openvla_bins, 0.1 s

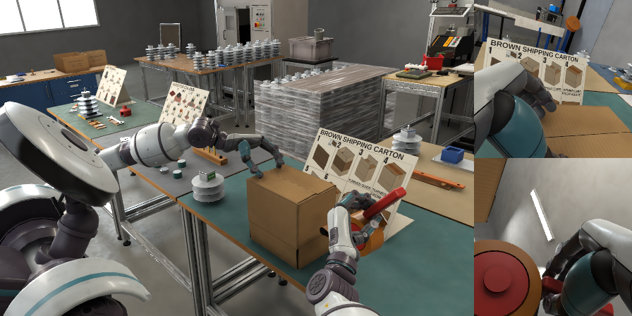R 331 135 936, 85 -25 47, -40 -88 26, 16, tips 19 40 153, 34 75 154, 9 79 154. L 105 29 1235, 58 77 -25, -75 41 -52, 70, tips 21 -13 153, 30 -103 155, 6 -104 155. Base. Camera 796, -5 -91 -41

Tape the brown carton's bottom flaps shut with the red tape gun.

132 132 132 138 119 131 3 129 128 127 128 129 128 128 128 128 128 128 128 128 128 128 155 128 128 128 128 128 128 128 128 128 128 128 128
